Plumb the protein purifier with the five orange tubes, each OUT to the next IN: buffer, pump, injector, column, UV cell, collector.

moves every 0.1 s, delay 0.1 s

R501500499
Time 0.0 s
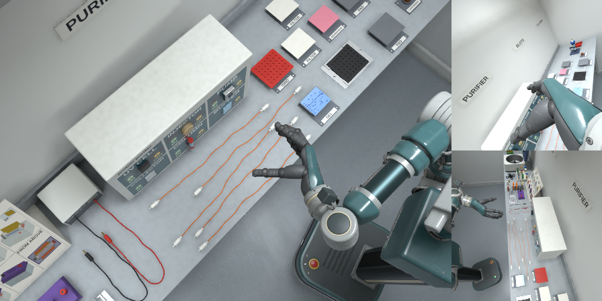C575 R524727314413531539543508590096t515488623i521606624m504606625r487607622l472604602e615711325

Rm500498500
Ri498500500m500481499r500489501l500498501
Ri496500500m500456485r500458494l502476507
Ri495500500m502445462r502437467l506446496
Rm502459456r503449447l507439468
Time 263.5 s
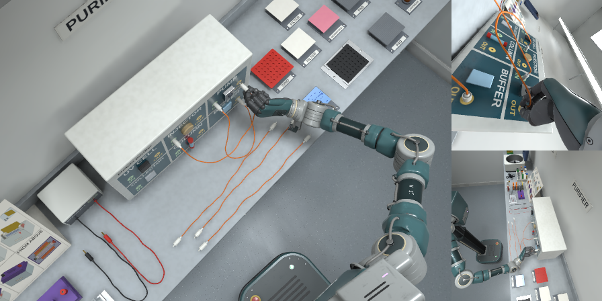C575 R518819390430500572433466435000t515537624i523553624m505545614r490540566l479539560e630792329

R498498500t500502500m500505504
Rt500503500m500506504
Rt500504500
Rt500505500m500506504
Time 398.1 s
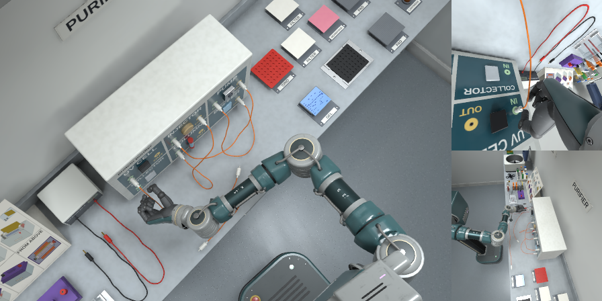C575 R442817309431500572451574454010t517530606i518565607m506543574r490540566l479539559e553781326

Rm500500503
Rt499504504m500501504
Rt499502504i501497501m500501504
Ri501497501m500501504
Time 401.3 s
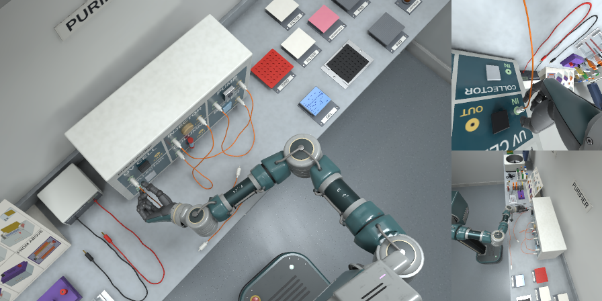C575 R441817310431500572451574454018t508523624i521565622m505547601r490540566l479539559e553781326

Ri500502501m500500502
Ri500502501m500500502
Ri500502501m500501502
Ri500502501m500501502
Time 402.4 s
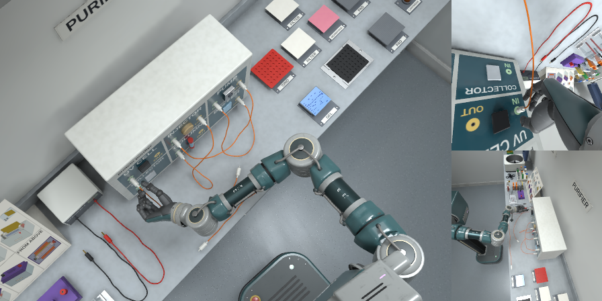C575 R441817310431500572451574454021t508523624i521571625m505548608r490540566l479539559e553780326

Rt500505501i501497500
Rt501506500i501497500m500498501
Rt501508500i500497500
Rt502509499i500497500m500499502
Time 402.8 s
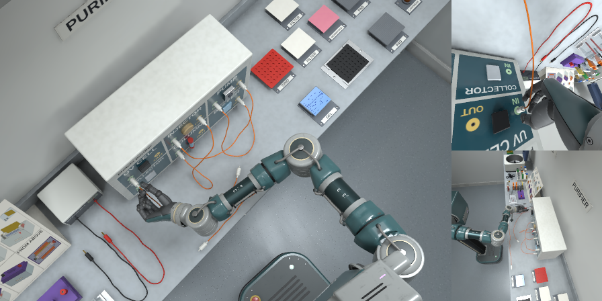C575 R441817310431500572451574454011t509530625i522567625m505544608r490540566l479539559e553780326

Rt501507499i499497500m500500502
Ri500497500m500500502
Ri500497500m500500502
Ri500497500m500500502
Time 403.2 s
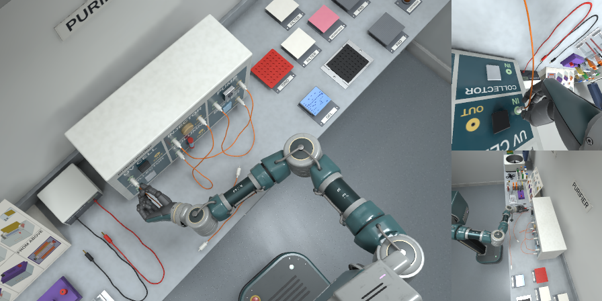C575 R441817310431500572451574454003t510535625i522562625m505545611r490540566l479539559e553780326

Ri500497500m500500502
Ri500497500m500501502
Ri500497500m500501502
Ri500497500
Ri499497500m500500502
Ri499497500m500500502
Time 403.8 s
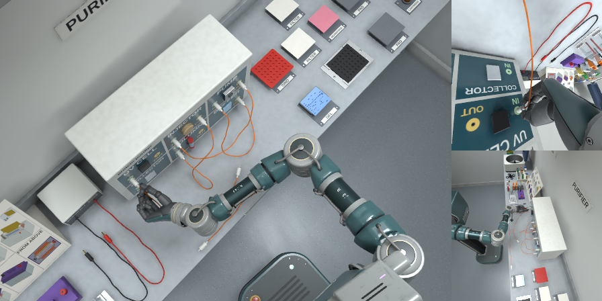C575 R441817310431500572451574454001t510536624i522557625m505546614r490540566l479539559e553780326

R499500499i499497500m500500502
Ri500498500m500501502
hold
R500500499m500501502
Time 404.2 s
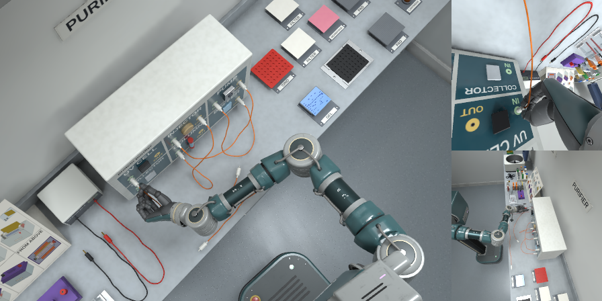C575 R441817310431500572451574454000t510536624i521554625m505547616r490540566l479539559e553780326

hold
R500499500m500501502
hold
Rm500501502
R499500499
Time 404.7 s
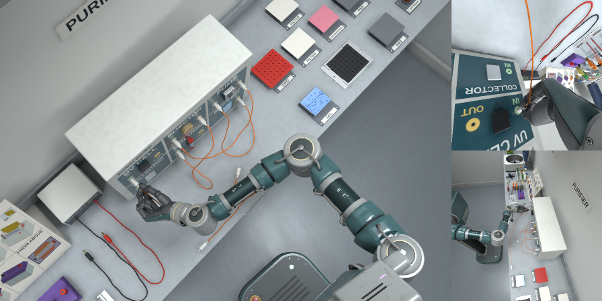C575 R441817310431500572451574454000t510537624i521554625m505549618r490540566l479539559e553780326

Rm499501502
hold
Rm500501502
Rm500501502
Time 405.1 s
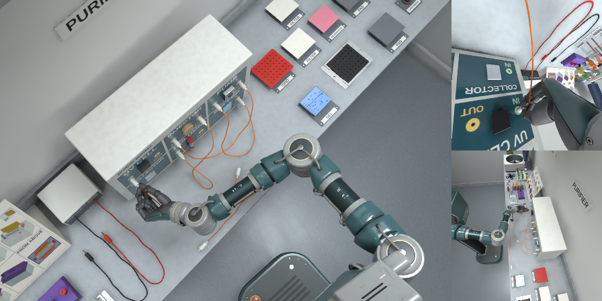C575 R441817311431500572451574454000t511538624i521554625m504550621r490540566l479539559e553780326

Rm500501502
Rm500502502
Rm500502502
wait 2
Rt500501500
hold
R500499499499502499500
R500498498498505497500
R499498498497506497500
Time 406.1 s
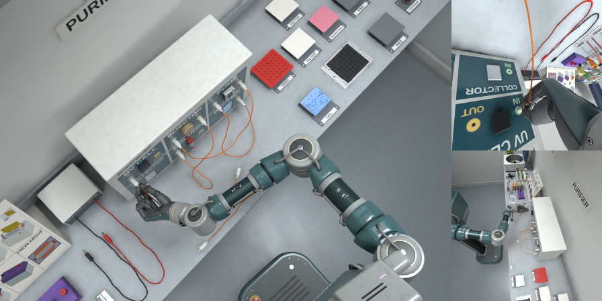C575 R441817311433502574451574454000t511540624i521554625m504552624r490540566l479539559e552780325

R499498497496506497500
R499499499497504497500
R498499500
R497499501
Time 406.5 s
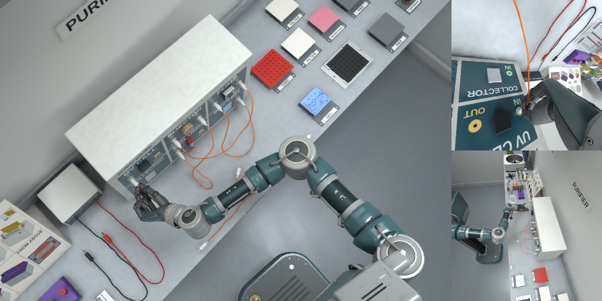C575 R440817311438508578451574454000t511540624i521554625m504552624r490540566l479539559e549779324

R497499501m500499500
R497499502
R496500503m499501501
R496500503t501501500m499503502
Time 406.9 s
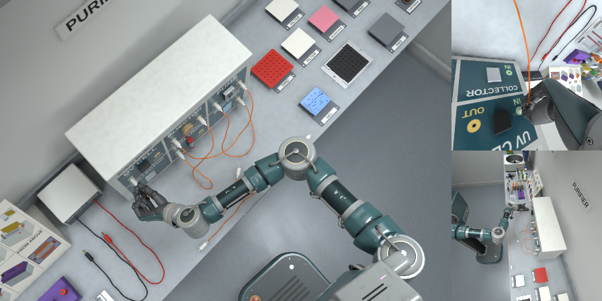C575 R439817311438508578452574454000t511539624i521554625m504549622r490540566l479539559e549779323

Rt502502500m499506503
Rt504503500m499509505
Rt505503500m500512506
Rt506503500m501514507
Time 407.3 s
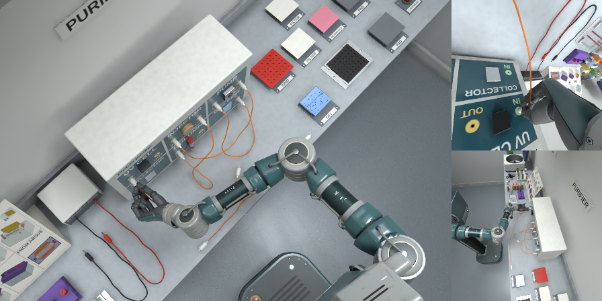C575 R439817311437508578452574453000t512540624i521554625m504550622r490540566l479539559e548779323

Rm501514507
hold
Rt500497500m499499501
Ri499498499m498497500
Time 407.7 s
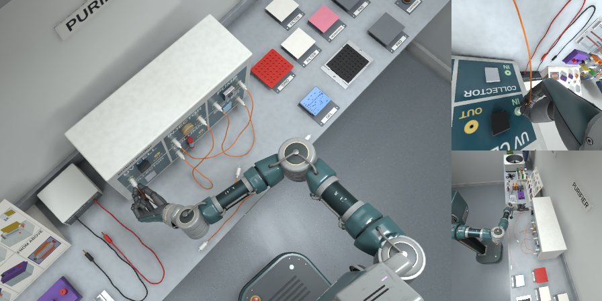C575 R439817310437508577452574453000t517542624i521555626m505554624r490540566l479539559e548779323

Ri499497499m499494499
Rt499499500i500499499
Ri500501500m500502502
Rt499502500m500508504
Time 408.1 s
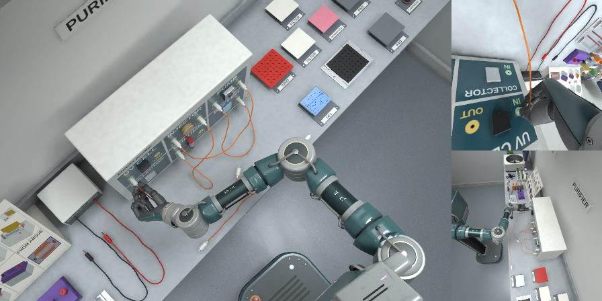C575 R439817311437508578452574453000t516538625i521553625m504547622r490540566l479539559e548779323

Rt498504500i500501501m501512505
Rt498505500m502517506
Rm503518507
hold
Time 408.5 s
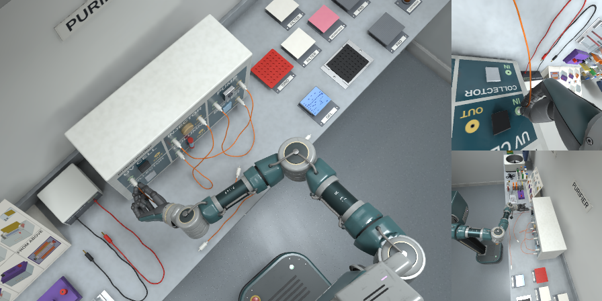C575 R439817310437508577452574453000t515542625i521556626m505555623r490540566l479539559e548779323

Rt498497499m498496501
Rt498494498i500496498m498492500
Rt498492497i500495497m498489499
Rt500495497i501499499m500492499
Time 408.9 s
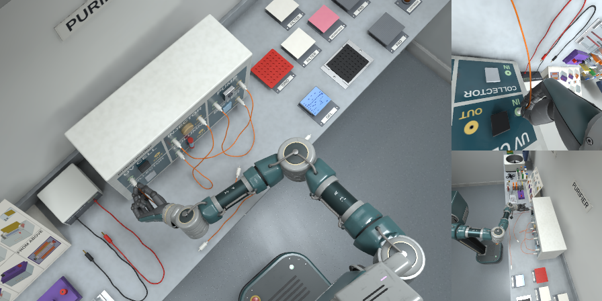C575 R439817310437508577452574453000t513536624i521553625m504549623r490540566l479539559e548779323

R500499505t500501499i500502501m499499502
R500499505t501506501m499509504
R500499506
R499499507
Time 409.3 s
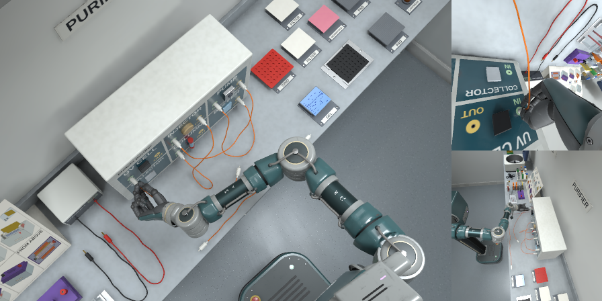C575 R439817311437508578452574453000t513536624i521554625m504545621r490540566l479539559e549779323

R497500507
R496501508m500508503
Rm501514506
Rm502517507
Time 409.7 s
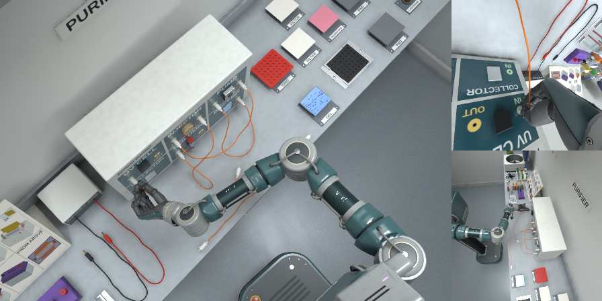C575 R439817312437508577452574453000t514538624i521554625m504546620r490540566l479539559e549779323

Rm503519508
Ri500498500m502519508
Ri500496500m500518508
hold
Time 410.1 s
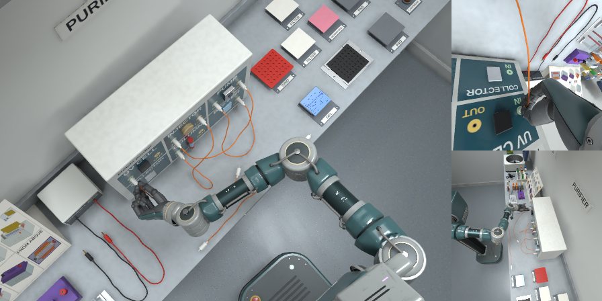C575 R439817312437508577452574453000t514539623i521557626m506551620r490540566l479539559e549779323

Ri500497499m498501504
Rt500501500i499497498m498500503
Rm498499503
Rt501503499i500500499m498503505
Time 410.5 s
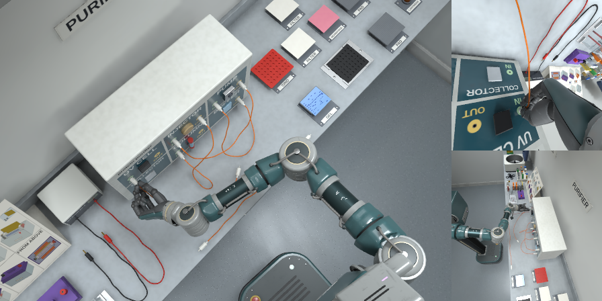C575 R439817312437508577452574453000t514537624i521554625m504546620r490540566l479539559e549779323

Rm498508506
Rm499514508
Ri499498499m501519509
Rm502519509
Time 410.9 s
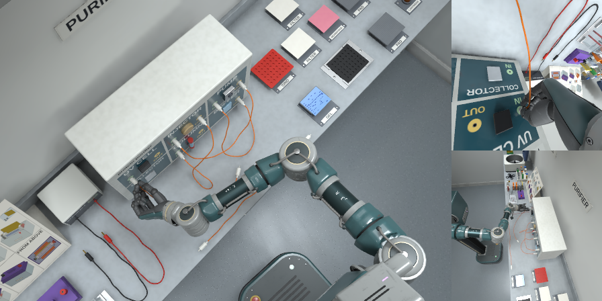C575 R439817312437508577452574453000t514538624i521554625m504547621r490540566l479539559e549779323

R495501507t500502500m503519508
R494502508m499506504
R494502509m497510506
R494501510m496511507
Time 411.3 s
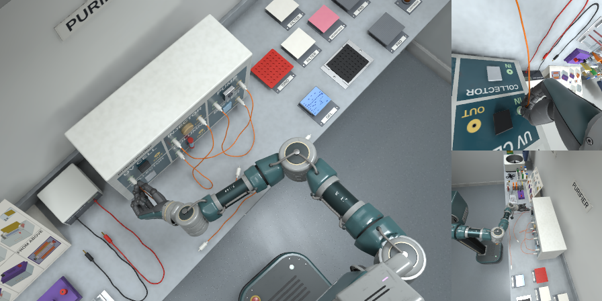C575 R438817312437508577452574453000t514539624i520554624m505547620r490540566l479539559e548779323

R494500510i500498499m495514507
R494500510m495518508
R494501510m498519508
hold
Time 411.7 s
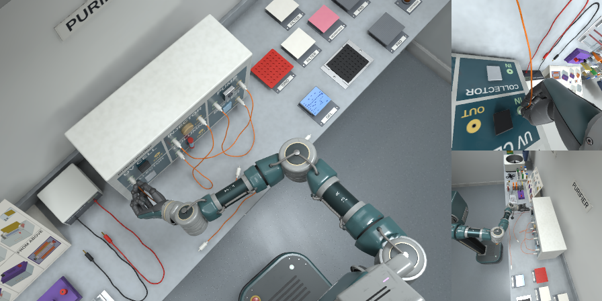C575 R438817313437508577452574453000t514540624i521554624m504549619r490540566l479539559e548779323

hold
Rm501504505
Rm502504505
hold
Rm502507506
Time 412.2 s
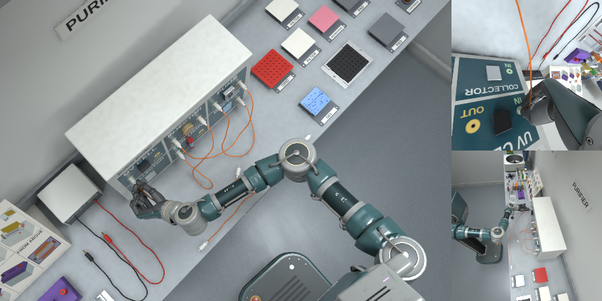C575 R438817312437508577452574453000t515538624i521553624m505547620r490540566l479539559e548779323

Rm500510507
Rm499513507
R497501509t499485501i498514502m499502496
R502500503t500473501i495529502m501493468r500500499l500500499
R509499492m501495455r500500497l500500498
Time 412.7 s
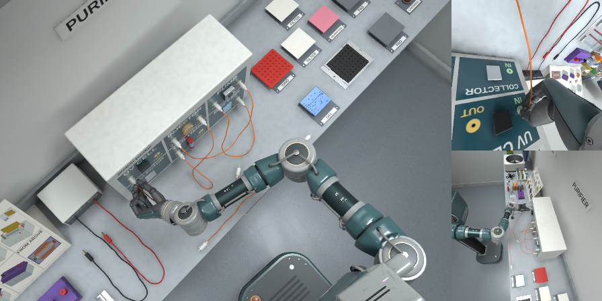C575 R438817313437508578451574454008t514531625i520560625m505548617r490540566l479539559e548779323

R520495472500501500500t501486500i497515500l500500497
R530490457499502501500t501497499i499503499r500500497
R540493457497505504500t500491498i499507496r500500503l500500502
R549500468494510506500t500495494i499501488e512517502
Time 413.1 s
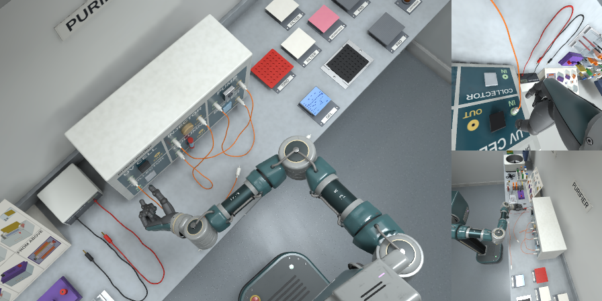C575 R450814300440508580448572454036t515512624i516582625m506543574r490540563l479539557e550782324

R554508486490515509500t500502487i500496483e521523505
R555513502487519511500t501508484i501492486
R551517514486521512500t501509487i501491493
R545518520486522513500t501511493i501490498
